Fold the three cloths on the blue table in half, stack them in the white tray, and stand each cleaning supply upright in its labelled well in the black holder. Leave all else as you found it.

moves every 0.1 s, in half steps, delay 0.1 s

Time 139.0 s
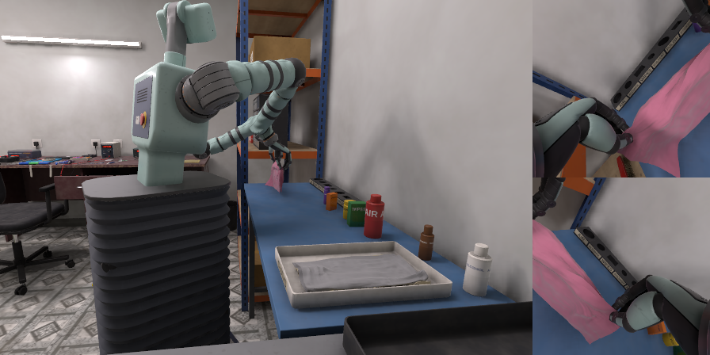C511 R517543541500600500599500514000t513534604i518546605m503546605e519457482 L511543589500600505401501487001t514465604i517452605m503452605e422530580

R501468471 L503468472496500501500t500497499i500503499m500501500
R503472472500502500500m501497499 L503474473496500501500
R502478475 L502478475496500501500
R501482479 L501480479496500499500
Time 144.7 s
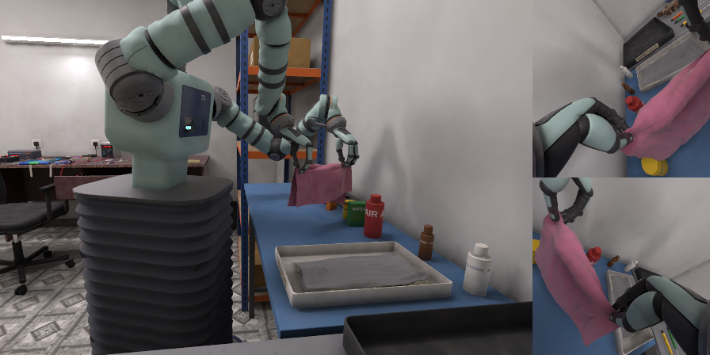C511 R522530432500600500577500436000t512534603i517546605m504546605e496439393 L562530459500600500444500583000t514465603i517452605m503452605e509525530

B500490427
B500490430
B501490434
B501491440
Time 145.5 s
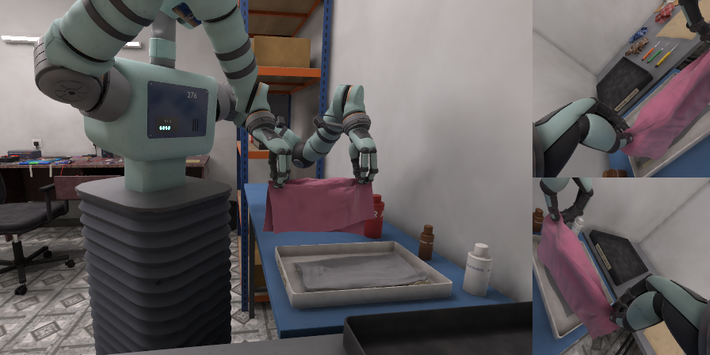C511 R504530389500600500547500412000t512534603i517546605m504546605e464440362 L551530399500600500479500598000t514465603i517452605m503452605e530525483

B500496473
B500497480
B500498488
hold
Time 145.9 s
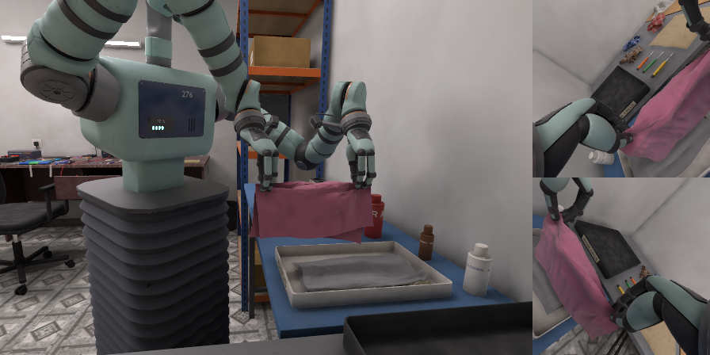C511 R498530382500600500540500408000t512534603i517546605m504546605e455439357 L546530388500600500486500599000t514465603i517452605m503452605e532525472

hold
hold
hold
hold
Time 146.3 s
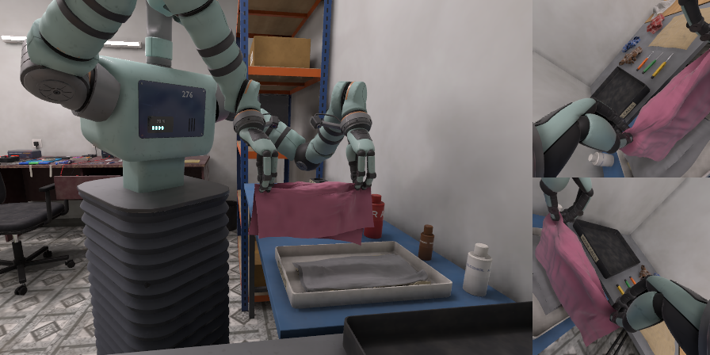C511 R498530382500600500540500408000t512534603i517546605m504546605e455440357 L546530388500600500487500599000t514465603i517452605m503452605e532525471

hold
hold
hold
hold
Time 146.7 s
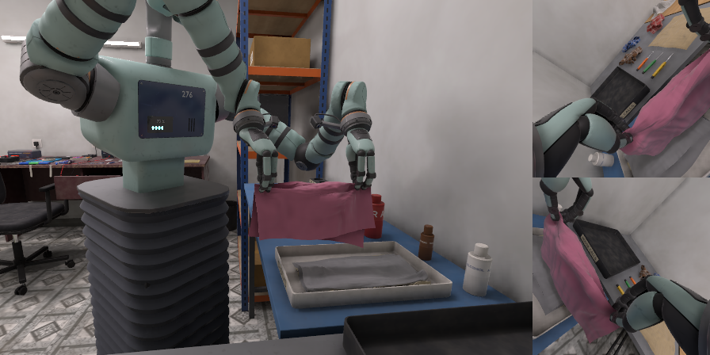C511 R498530382500600500540500408000t512534603i517546605m504546605e455440357 L546530388500600500487500599000t514465603i517452605m503452605e532525471

hold
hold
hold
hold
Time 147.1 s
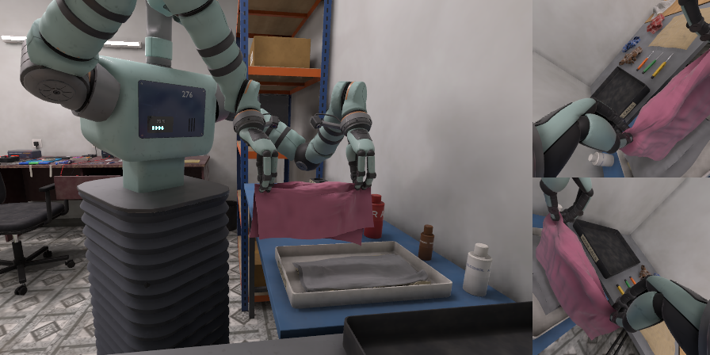C511 R498530382500600500540500408000t512534603i517546605m504546605e455440357 L546530388500600500487500599000t514465603i517452605m503452605e532525471

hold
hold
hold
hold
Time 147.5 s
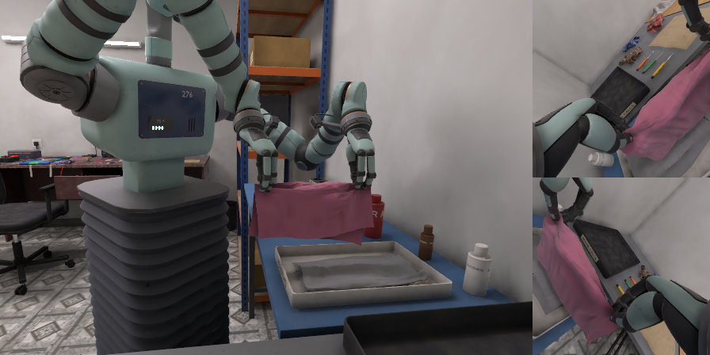C511 R498530382500600500540500408000t512534603i517546605m504546605e455440357 L546530388500600500487500599000t514465603i517452605m503452605e532525471

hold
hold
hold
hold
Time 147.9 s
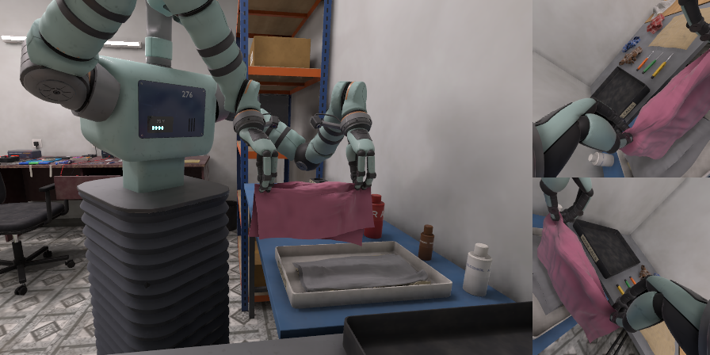C511 R498530382500600500540500408000t512534603i517546605m504546605e455440357 L546530388500600500487500599000t514465603i517452605m503452605e532525471

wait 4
R504498495 L504496495
R510498489500498500500 L510496491
R515498486 L513494487
R518498485500498500500 L516494484
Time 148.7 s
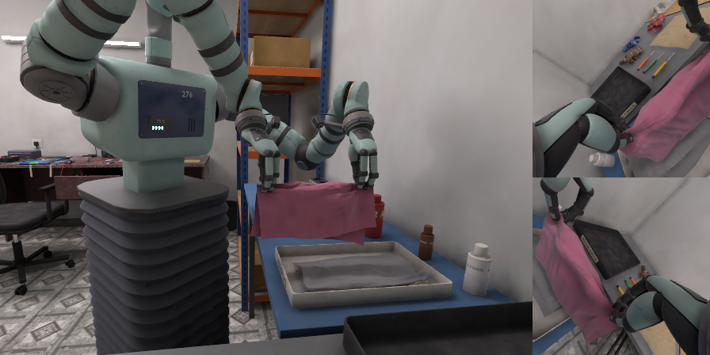C511 R500530381500600500540500409000t512534603i517546605m504546605e455440356 L547530387500600500487500599000t514465603i517452605m503452605e532525470

R522498480500496500500 L521494482
R527498477501496498500 L524494479
R530500474501496498500 L529496476
R533502471500496500500 L532494473t500496499i500504499m500501500
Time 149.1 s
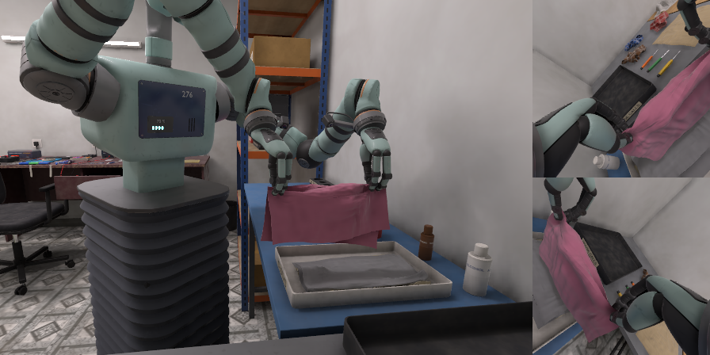C511 R506530376500600500543500410000t512534603i517546605m504546605e454444352 L553529382500600501487499599000t514465603i517452605m503452605e533521464

R535504470498496499500 L533494471t500495498i500505498m500502499
R535506472499496497500 L532496473498500499500t500493497i500506498
R532506475501496498500 L532496475t500492497i500507498m500502499
R529508476 L530494474t500490496m500502499
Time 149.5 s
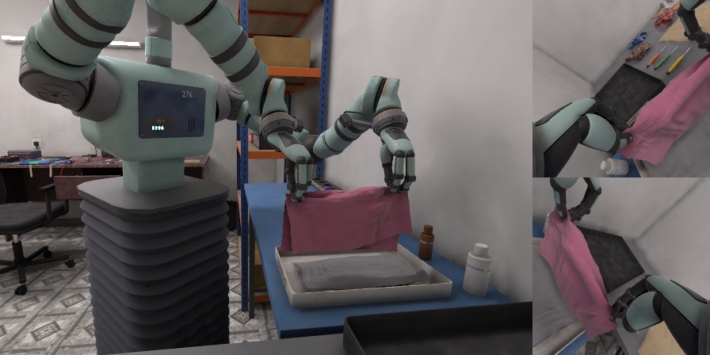C511 R514532370500600500545500411000t512534603i517546605m504546605e455448350 L560529377500600500487500599000t514464603i518452605m503453604e534518459

R526512479 L527498477i499508497
R521516482 L523504482m500502499
R517518487 L518508485
R512520489 L515514488
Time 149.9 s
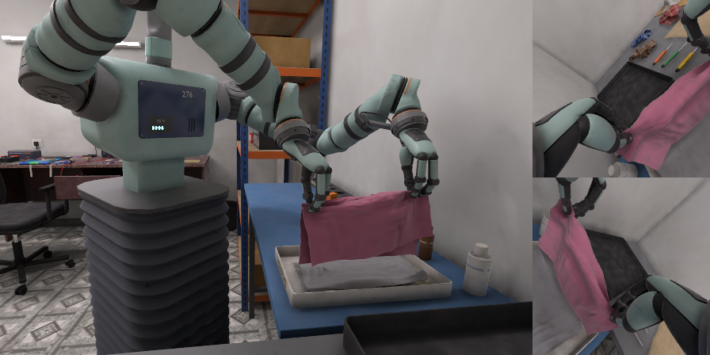C511 R520536364500600500546500411000t512534603i517546605m504546605e457454348 L567530371500600500487500599000t513464603i517452605m503454604e534513453

R509520492 L510514491t500492497i500507498
R506518494 L506512494t500496499i500504499m500500501
R504514495 L506510496t500497499i500503499
R501508496 L503508497
